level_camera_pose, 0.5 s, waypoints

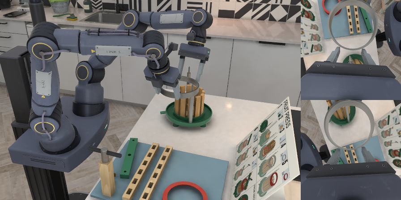R 56 496 935, 23 91 35, 84 0 -55, 68. L 144 495 1070, -22 91 -35, -84 0 54, 68. Base. Camera 789, -1 49 87, 100 1 0
R514624484523591535584500445068 L536624518478591465416500554068 B500500500

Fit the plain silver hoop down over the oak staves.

R514624484523590536584500446068 L535624517477591465416500554068 B502521501
